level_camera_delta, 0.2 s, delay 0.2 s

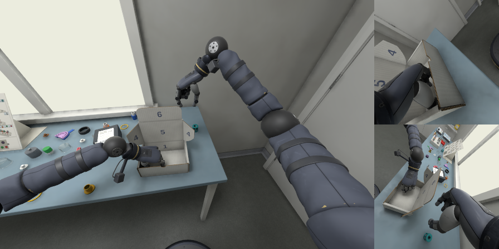R 1 277 462, 5 100 -1, -100 5 5, 25, tips 15 19 124, 15 75 125, 6 44 75, -10 40 67, -22 39 59. L -152 533 330, -3 97 24, -99 0 -15, 32, tips 15 -14 124, 15 -78 126, 6 -44 75, -10 -41 66, -21 -40 59. Base. Camera 551, 0 65 76, 100 0 0

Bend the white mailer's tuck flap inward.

R417487495499504471499t500500500i500501500m500500500r500500500l500500500 L499515500498500503510t500502500i501484500m500501501r500500500l500500500 B500500500
